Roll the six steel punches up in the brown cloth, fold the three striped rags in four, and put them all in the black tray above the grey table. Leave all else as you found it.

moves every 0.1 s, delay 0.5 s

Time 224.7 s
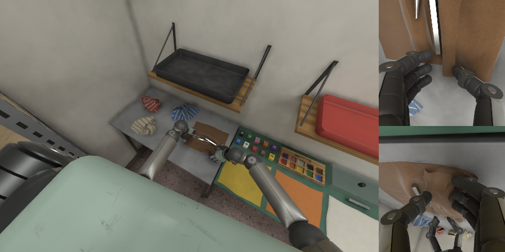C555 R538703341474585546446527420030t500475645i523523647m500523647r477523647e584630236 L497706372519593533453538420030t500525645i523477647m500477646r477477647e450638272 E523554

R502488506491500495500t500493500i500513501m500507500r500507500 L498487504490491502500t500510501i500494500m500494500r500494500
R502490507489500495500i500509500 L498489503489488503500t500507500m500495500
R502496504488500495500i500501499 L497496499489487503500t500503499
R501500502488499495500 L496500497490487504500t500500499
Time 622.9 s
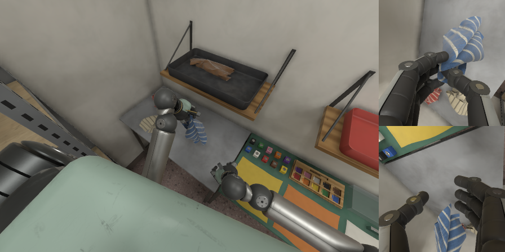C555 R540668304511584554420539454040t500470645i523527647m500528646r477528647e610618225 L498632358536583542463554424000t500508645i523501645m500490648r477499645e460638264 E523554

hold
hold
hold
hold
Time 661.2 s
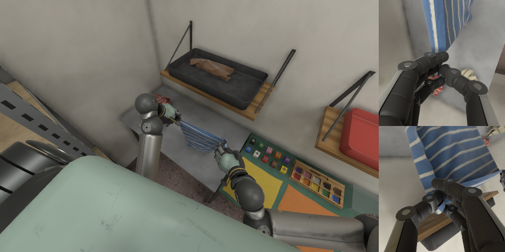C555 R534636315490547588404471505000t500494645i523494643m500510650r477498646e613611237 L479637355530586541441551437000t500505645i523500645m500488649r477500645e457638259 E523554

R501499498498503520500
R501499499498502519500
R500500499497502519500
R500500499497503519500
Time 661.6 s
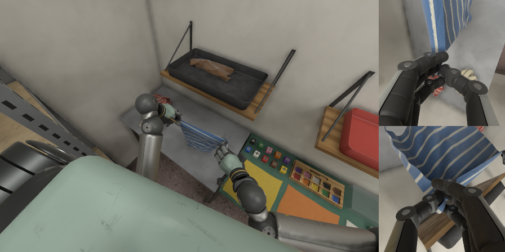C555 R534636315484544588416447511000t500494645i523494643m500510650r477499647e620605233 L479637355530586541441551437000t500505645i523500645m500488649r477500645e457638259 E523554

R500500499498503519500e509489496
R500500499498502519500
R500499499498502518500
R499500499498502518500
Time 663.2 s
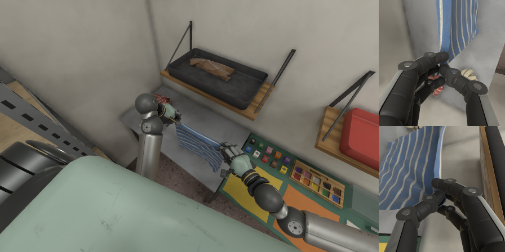C555 R535636315460532586513409539000t500495645i523494643m500510650r477494644e630593223 L479637355530586541441551437000t500505645i523501645m500488649r477500645e457638259 E523554

R500499498490504516500
R500499499490505515500
R500499499491505515500
R500499499491505516500
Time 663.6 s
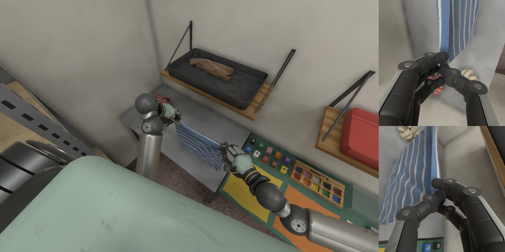C555 R535636315459534585536421550000t500495645i523494643m500510650r477494644e631591223 L479637355530586541441551437000t500505645i523501645m500488649r477500645e457638259 E523554

R500499499491505515500e503494501
R500499499491505514500
R499499499494503510500
R499499499
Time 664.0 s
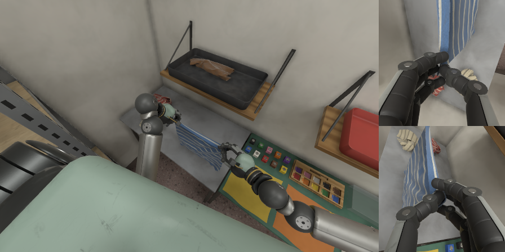C555 R536636315457537582557440557000t500495645i523494643m500511650r477494644e632589222 L479637355530586541441551437000t500505645i523501645m500488649r477500645e457638259 E523554

hold
hold
hold
hold
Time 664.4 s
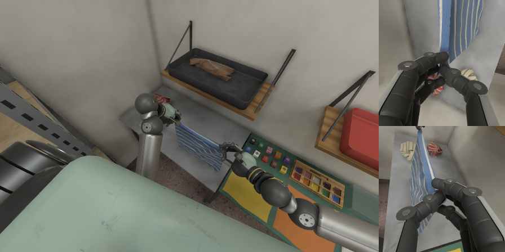C555 R536636315454538580572462559000t500495645i523494643m500511650r477494644e633587221 L479637355530586541441551437000t500505645i523501645m500488649r477500645e457638259 E523554

hold
hold
hold
hold
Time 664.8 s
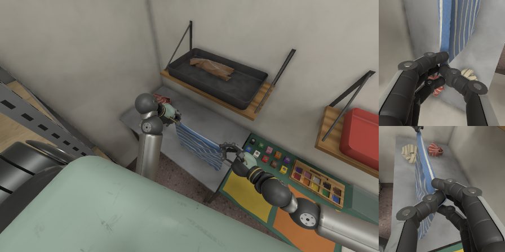C555 R536636315454538580572464559000t500495645i523494643m500511650r477494644e633587221 L479637355530586541441551437000t500505645i523501645m500488649r477500645e457638259 E523554

hold
hold
hold
hold
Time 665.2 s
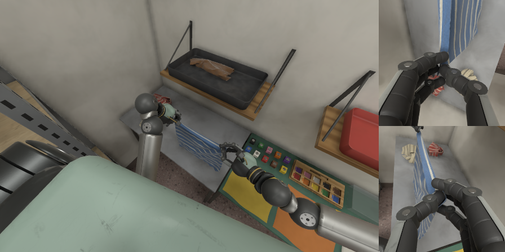C555 R536636314454538580572464559000t500495645i523494643m500511650r477494644e633587221 L479637355530586541441551437000t500505645i523501645m500488649r477500645e457638259 E523554

R500507503 L500507503500499500500
R501515508 L501514508500497501500
R503516512 L503515511
R504514514500500499500 L504514514500498500500
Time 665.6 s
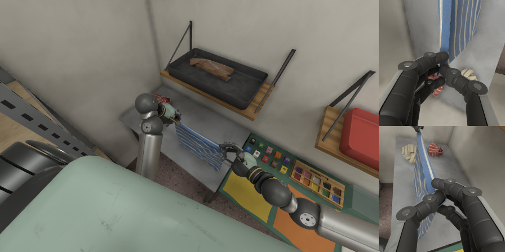C555 R536636314454538580572463559000t500495645i523494643m500511650r477494644e633587221 L479637355530586541441551437000t500505645i523501645m500488649r477500645e457638259 E523554

R504511515 L504511515500498500500
R506509516 L505509516500498500500
R506508516 L506509516499498499500
R506510516e497501512 L506510516499498499500
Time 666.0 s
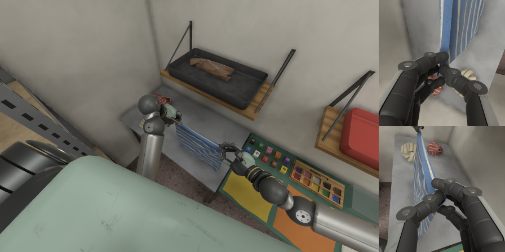C555 R537641318454538580572463559000t500495645i523494643m500511650r477494644e632589223 L480641359528586542442550436000t500505645i523501645m500488649r477500645e457638259 E523554

R508511515e497501511 L507511515
R508512515e496502510 L508513515500499500500
R508513514e496503509 L508513515500498499500
R508512513e496504508 L508512514
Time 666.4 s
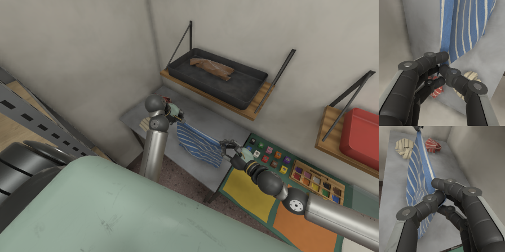C555 R539646325454538580572463559000t500495645i523494643m500511650r477494644e631591227 L482646366527587542444549433000t500505645i523501645m500488649r477500645e459638263 E523554

R504507508e497503506 L505507508
Re498501503
R499499499
R499499498
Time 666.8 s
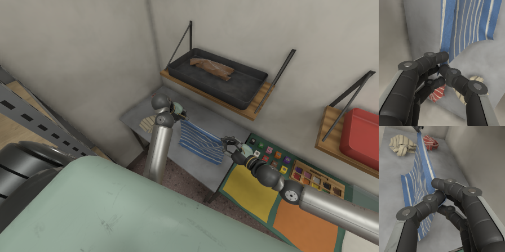C555 R543652332454538580572463559000t500495645i523494643m500511650r477494644e629591231 L486652373527587542446549432000t500505645i523501645m500488649r477500645e463637267 E523554

hold
hold
hold
L499500500
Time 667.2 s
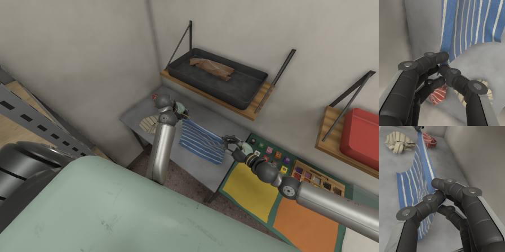C555 R544654334454538580572463559000t500495645i523494643m500511650r477494644e629592232 L487654375527587542447550432000t500505645i523501645m500488649r477500645e464636268 E523554

hold
hold
hold
hold
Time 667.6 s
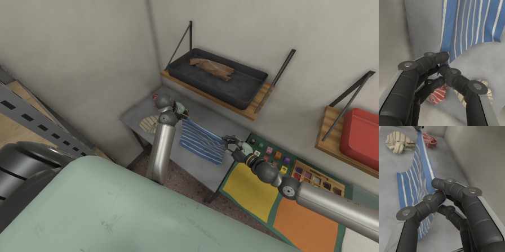C555 R544654334454538580572463559000t500495645i523494643m500511650r477494644e629592232 L487654375527587542447550432000t500505645i523501645m500488649r477500645e464636268 E523554

hold
hold
hold
hold
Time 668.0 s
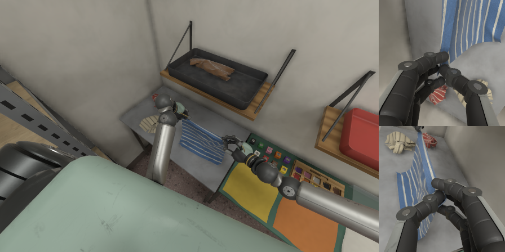C555 R544654334454538580572463559000t500495645i523494643m500511650r477494644e629592232 L487655375527587542447550432000t500505645i523501645m500488649r477500645e465636268 E523554

R507506508501499499500 L504506505501498501500
R514513517501499498500 L509512510501497502500
R517515521500498498500 L511515512501497502500
R517515521500498498500e496499514 L511515512501497502500
R517515519501498498500e495500514 L510515511501496502500
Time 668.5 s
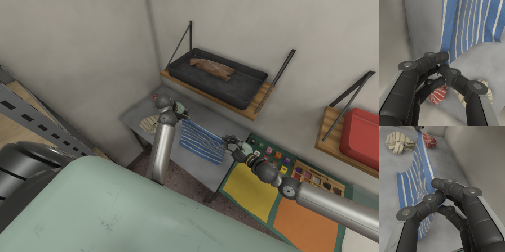C555 R544654334454538580572463559000t500495645i523494643m500511650r477494644e629592232 L487655375527587542447550432000t500505645i523501645m500488649r477500645e465636268 E523554

R515515517501498498500 L510516510501496502500
R513517514500498498500 L509518508502497502500
R509520510499499498500m500484493 L507520505503498501500
R505522502499500498500 L503522500504498501500
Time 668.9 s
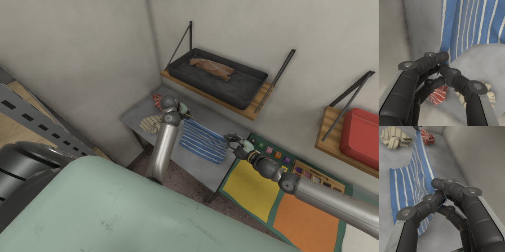C555 R551659342453538579570461560000t500495645i523494643m500511650r477494644e627592236 L491660380523587544448549430000t500505645i523501645m500488649r477500645e462636271 E523554

R499522495499500498500 L499522494504498502500
R495520488499500498500 L495520487505498502500
R491517483e496507499 L491518483506498501500
R490515481499500499500 L490515481507498501500
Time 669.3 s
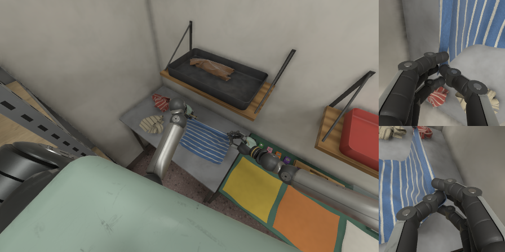C555 R557667349452539578567458562000t500495645i523494643m500511650r477494644e624595241 L496668384518587547450549428000t500505645i523501645m500488649r477500645e462636273 E523554

R490514483 L490515482506499501500e497502473
R491514484 L491515484505500500500
R491514485499500499500 L492514485504501499500
R492513486 L492513486504501500500
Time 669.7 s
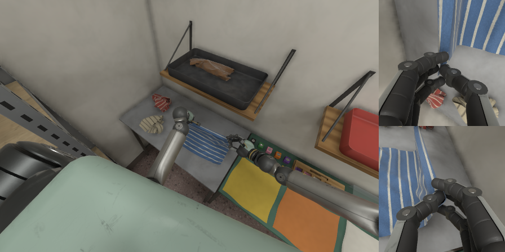C555 R557677346452542577565458563000t500495645i523494643m500511650r477494644e622599240 L495678381514584553451552430000t500505645i523501645m500488649r477500645e459637264 E523554

R492513486 L492514486504501500500
R492513486 L492514486504501499500
R492512487499500499500 L492513487504501499500e488500485
R495508492 L494508491e488500492
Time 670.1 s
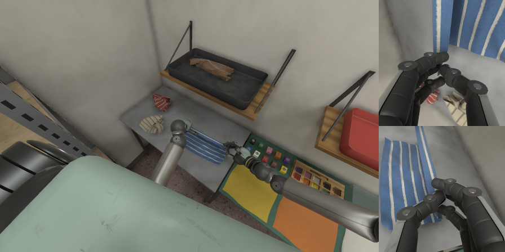C555 R553684339453543577565458563000t500495645i523494643m500511650r477494644e620602239 L491684374513579560451558434000t500505645i523501645m500488649r477500645e458638253 E523554

hold
hold
hold
hold
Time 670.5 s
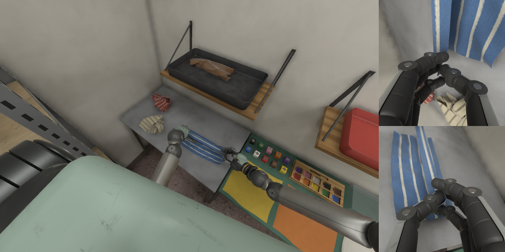C555 R550690334453544577565458564000t500495645i523494643m500511650r477494644e618606237 L488690369514575564451562439000t500505645i523501645m500488649r477500645e455638244 E523554

hold
R497502495499500499500 L497504497499502499500
R495506492498500499500 L495509494497503498500
R494508491498500499500 L494510492496504497500
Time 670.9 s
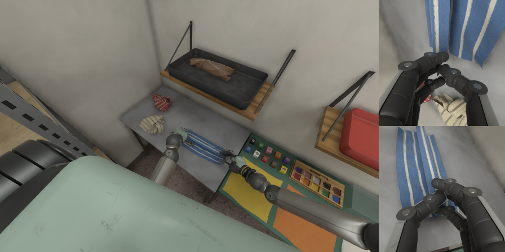C555 R549691332453545576564458564000t500495645i523494643m500511650r477494644e618606237 L487692367515575565451562440000t500505645i523501645m500488649r477500645e453638244 E523554

R494508491498500498500 L494510492496504497500
R494509490497500498500 L495511492496504498500
R494508491 L495509493496503498500
R496504494499500499500 L496505495498502498500
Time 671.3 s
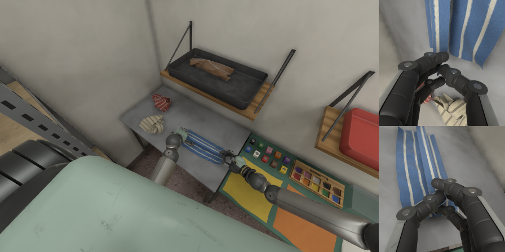C555 R548692331453546576564458564000t500495645i523494643m500511650r477494644e618606236 L487693367516575564450562440000t500505645i523501645m500488649r477500645e453638243 E523554

hold
L500500499
hold
hold
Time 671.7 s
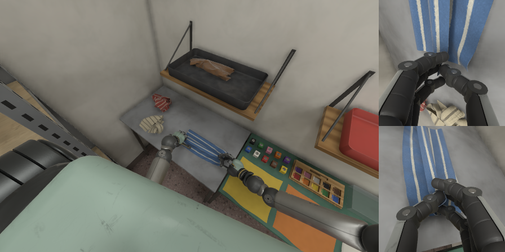C555 R546696328454549574563459566000t500495645i523494643m500511650r477494644e617608236 L485698363523578558449560439000t500505645i523501645m500488649r477500645e452638243 E523554

hold
hold
R499499498t500509495i500503501m500487494r500503501 L498499498t500493496i500497500m500509496r500498500
R498500497t500495498i500515503m500499496r500515502 L496498496t500506499i500487502m500499498r500487502
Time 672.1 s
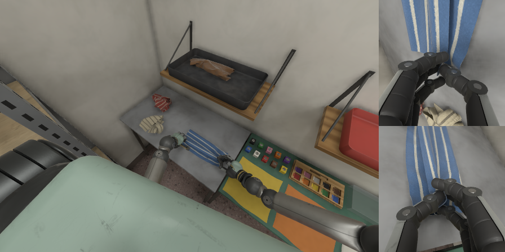C555 R545697327455550574563459566000t500495645i523494643m500511650r477494644e617608235 L485699363524579557449560439000t500505645i523501645m500488649r477500645e452638242 E523554

R498500496t500480501i500528504m500511498r500523503 L495498495t500520500i500478502m500488498r500478502
R497499496t500480501i500523502m500511498r500527502e501499502 L496498495t500523501i500475502m500487499r500475502
R497499495t500477501i500522501m500515499r500519501e501498502 L496498495t500521501i500481501m500485500r500481501
R496499494t500486500m500511499r500516500 L495498494m500491500
R496499493t500492500r500509500 L494498494m500496500
R496499493m500503500 L495498494
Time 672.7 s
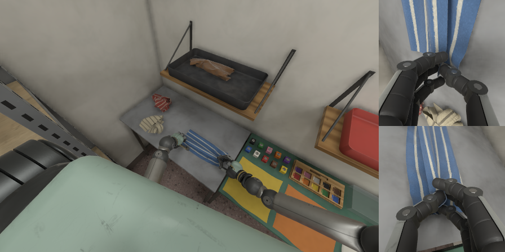C555 R545697326455550574563459566000t500494644i523501645m500512648r477500645e617608235 L484699361524579557449560439001t500506644i523495645m500487647r477495645e451637241 E523554

R496499493 L495497495t500501500
R496500493 L495498495
R496500493 L495498495
R495499492 L494498495
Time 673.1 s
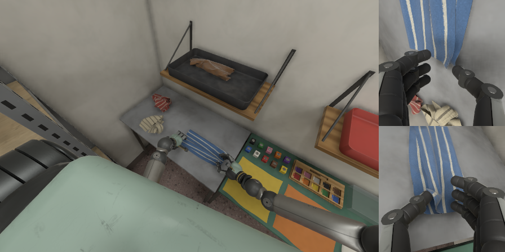C555 R544697324455550574563459566036t500472645i523526647m500526647r477524646e617608235 L482698359524579557449560439038t500528645i523473647m500473647r477473647e451637239 E523554

R496498492 L494497494
R496498492 L494496494
R496495490 L493494492
R496492488 L492492491
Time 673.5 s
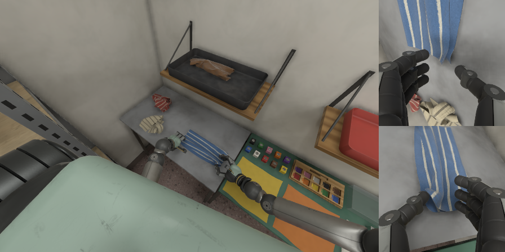C555 R543697321455550574563459566040t500470645i523528647m500528647r477528646e617609233 L480697357524579557449560439040t500530645i523472647m500472647r477472647e450637237 E523554

R497491487 L492492491
R497492487 L491492491
R498495492 L494495494
L498498498
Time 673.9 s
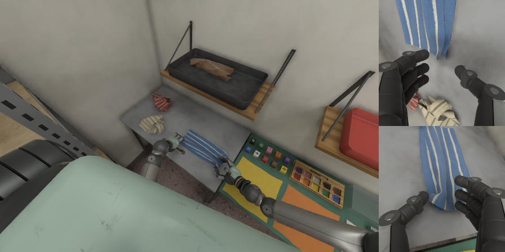C555 R541696318455550574563459566040t500470645i523528647m500528647r477528646e618609231 L478696355524579557449560439040t500530645i523472647m500472647r477472647e449636234 E523554

R499499500
hold
hold
hold
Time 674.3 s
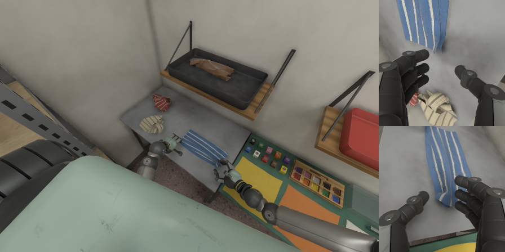C555 R540693313455550574563459566040t500470645i523528647m500528647r477528646e620607228 L474693351524578557449560439040t500530645i523472647m500472647r477472647e448635230 E523554

hold
L499499499
hold
hold
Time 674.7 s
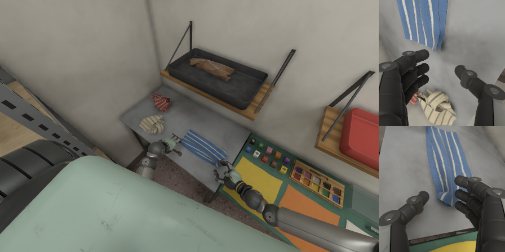C555 R540693313455550574563459566040t500470645i523528647m500528647r477528646e620607228 L474693351524579557449560439040t500530645i523472647m500472647r477472647e448635230 E523554

R502495495501497496500e505493502 L506497499494495500500t500501500i500499500m500499500r500499500e500503507
R505491490503495491500e510489500 L512493499488490500500t500505500i500495500m500495500r500496500e499505515
R507491489504494489500 L515491500487488499500t500508500i500492500m500492500r500492500e500506520
R507491489504494490500 L515492500487488499500t500508500i500492500m500492500r500492500e500506524
R507490490503494490500 L514492500487489500500e497506529
R505491489503494489500 L514492500486489500500e494506534
R505491489504493489500 L514493500486488499500
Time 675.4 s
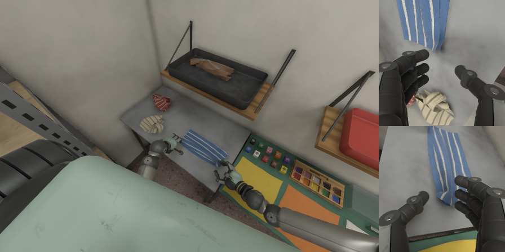C555 R541691311455551573558454567040t500470645i523528647m500528647r477528646e622605228 L477691351520583551454555430042t500531645i523471647m500471647r477471647e448636233 E523554

R506490490504493490500 L513494500487488499500
R506490490504494490500 L514495500487488500500
R505489490504494490500 L516496501488488500500
R505490491503493490500 L518497501491485499500
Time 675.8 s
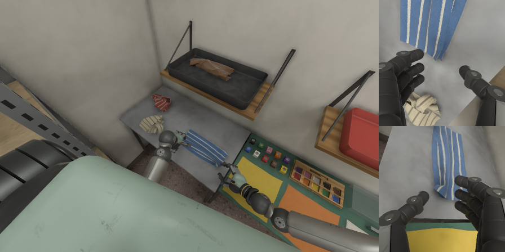C555 R544687306457555572543442569040t500470645i523528647m500528647r477528646e626600226 L484688351514592536468539413056t500538645i523464647m500464647r477464647e446638245 E523554

R504490492503493490500 L520498500495483499500
R504490493503493491500 L520500500497483499500
R504490492503493491500 L520502500497483499500
R504490493504493490500 L521503500496483499500
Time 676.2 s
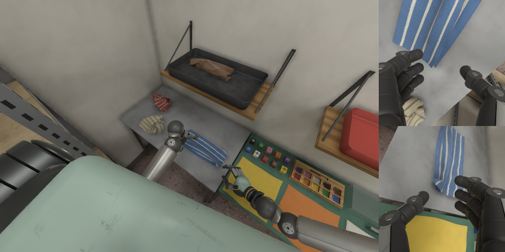C555 R547683302459557571526432569040t500470645i523528647m500528647r477528646e629595223 L490687351509598520486521403057t500538645i523463647m500464647r477463647e446639260 E523554

R503490494504493490500 L521503500496483499500
R503490494503493491500 L521503500497483499500
R503490494503493491500 L520504500497483499500
R502491494503494491500 L518505500496483499500
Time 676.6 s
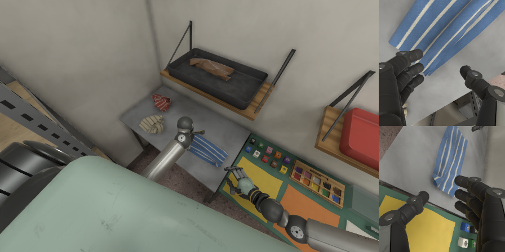C555 R550679298459559570508427568040t500470645i523528647m500528647r477528646e632590220 L499687351506599515512515402057t500538645i523463647m500464647r477463647e447638269 E523554

R501491494503494492500 L516505499496483499500
R502491495503494492500 L514506499497482500500
R501491496502494492500 L512507499497482500500
R501493496502494493500e503491501 L511508499497483500500
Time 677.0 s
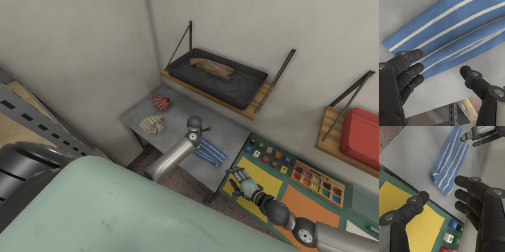C555 R551675296461561569490423563040t500470645i523528647m500528647r477528646e634586218 L509689351504599511537509408057t500538645i523463647m500464647r477463647e454636276 E523554

R501493496502494493500 L511508499496483500500
R501492497503494493500 L510508499496483501500
R500493496503495494500 L509508499497484501500
R499496497501497496500 L506505499498490500500
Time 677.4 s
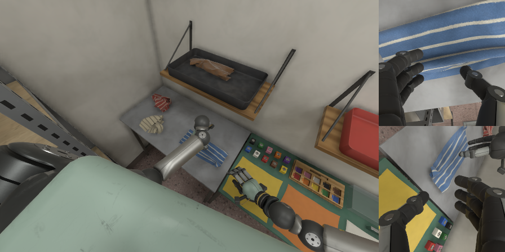C555 R552671294462563568475423558040t500470645i523528647m500528647r477528646e635583216 L515692351502600506561504421057t500538645i523463647m500464647r477463647e462634280 E523554

hold
hold
hold
hold
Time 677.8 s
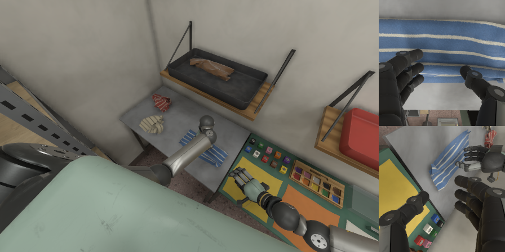C555 R553669292463564567463424553040t500470645i523528647m500528647r477528646e636580215 L520697350500600501579501439057t500538645i523463647m500464647r477463647e470631282 E523554

hold
R498499500
hold
hold
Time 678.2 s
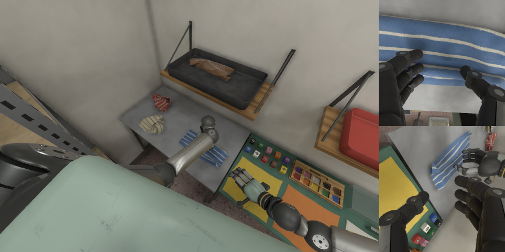C555 R553668292463565566461424552040t500470645i523528647m500528647r477528646e637580215 L521697350500600500581500441057t500538645i523463647m500464647r477463647e472631282 E523554

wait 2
Le496502499
hold
Le494503498
L499500500
L500505502e500501499
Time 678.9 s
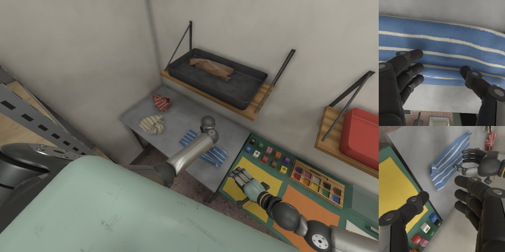C555 R553668292463565566461424553040t500470645i523528647m500528647r477528646e636580215 L521697350500600500581500441057t500538645i523463647m500464647r477463647e472631282 E523554

L503509504
L503511503
L502510502
L499507499
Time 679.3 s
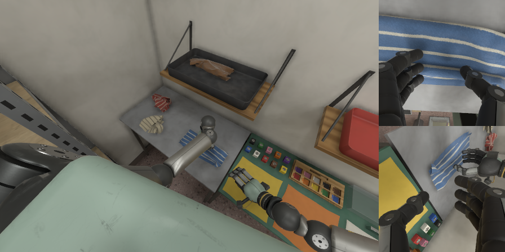C555 R553668292463565566461424553040t500470645i523528647m500528647r477528646e636580215 L521697350500600500581500441057t500538645i523463647m500464647r477463647e469632282 E523554

L497504497e496502497
L496503496
L495503496500499500500
L497503497
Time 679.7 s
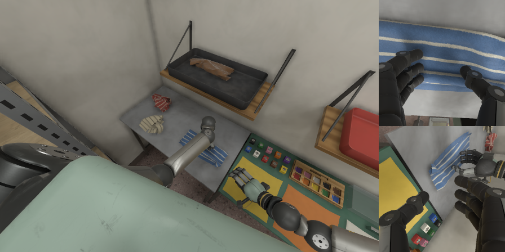C555 R553668292463565566461424553040t500470645i523528647m500528647r477528646e636580215 L522701352500600499581500441057t500538645i523463647m500464647r477463647e471631282 E523554

L498503498
L498502498
hold
R499500500
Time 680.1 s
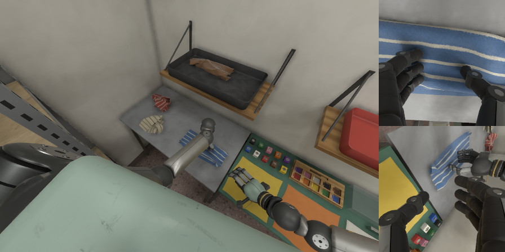C555 R553668292463565567461424553040t500470645i523528647m500528647r477528646e637580215 L522703351500600500581500441057t500538645i523463647m500464647r477463647e470632280 E523554

Lm500499500
Lt500498500i500502500m500502500r500502500
Lt500494500i500506500m500506500r500506500
Lt500491500i500509500m500509500r500509500
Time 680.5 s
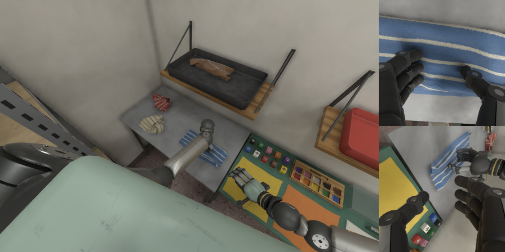C555 R553668292463565567461424553040t500470645i523528647m500528647r477528646e636580215 L521704351500600500581500442057t500538645i523463647m500463647r477463647e469632280 E523554

Lt500488500i500512500m500512500r500512500
Lt500491500i500508500m500508500r500508500
Lt500495499i500502499m500502499r500503499
Lt500491498i500504499m500504499r500505499
Lt500489497i500506499m500506499r500506499
hold
